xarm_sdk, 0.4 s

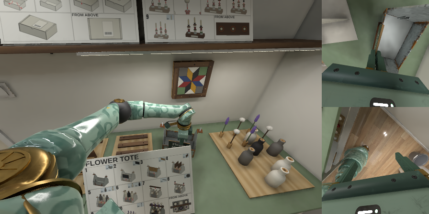R 313 -440 1064, 0 0 -100, 0 -100 0, 110. L 531 197 935, 1 -2 -100, 92 40 0, 4. Base. Head 35 34. Camera 117 51 1460, 68 48 -56, 57 -82 0
right.set_servo_cartesian([312.8, -440.5, 1064.3, 179.9, 0.0, -0.1])
right.set_gripper_position(850)
left.set_servo_cartesian([530.6, 197.2, 934.5, 180.0, 1.0, 113.5])
left.set_gripper_position(30)
base.move(0.0, 0.0, 0.0)
head.move(35.0, 34.0)

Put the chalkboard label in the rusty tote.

right.set_servo_cartesian([313.0, -440.6, 1064.1, 179.9, 0.0, -0.1])
left.set_servo_cartesian([530.8, 196.6, 903.7, 179.8, 1.0, 113.5])
left.set_gripper_position(0)
base.move(0.1, 0.0, 0.0)
head.move(34.9, 34.1)
